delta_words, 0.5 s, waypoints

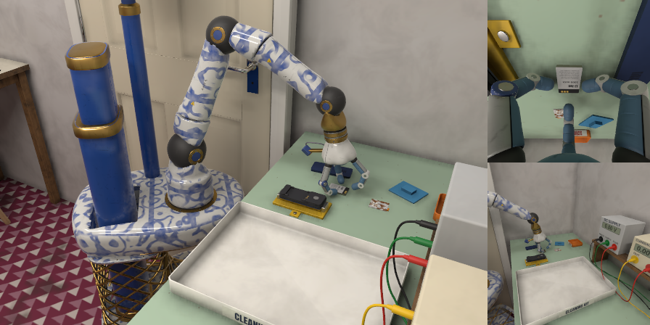R 267 687 988, 21 97 -12, 84 -12 53, 46, tips 0 -33 135, 26 15 132, -26 15 132. Base. Camera 698, 0 52 85, 100 1 0

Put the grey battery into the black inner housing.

R down 8 tipaway 0 close 5t500506498i496498500m503499500 B500500500
